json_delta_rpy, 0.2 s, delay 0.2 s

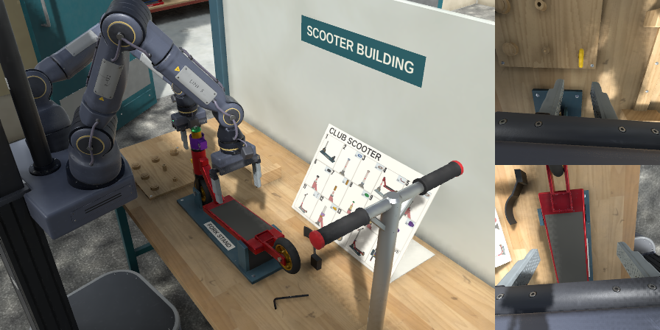R 290 -499 962, -2 -12 -99, -99 17 0, 110. L 446 -76 871, 0 0 -100, 97 -22 0, 38. Base. Camera -387 -1318 1723, 55 63 -54, 73 -68 -5

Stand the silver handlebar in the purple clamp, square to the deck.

{"left": {"position": {"x": 1.2, "y": 3.0, "z": -4.2}, "rotation": {"roll": 0.0, "pitch": 0.1, "yaw": 0.4}, "grip": 0.23}}
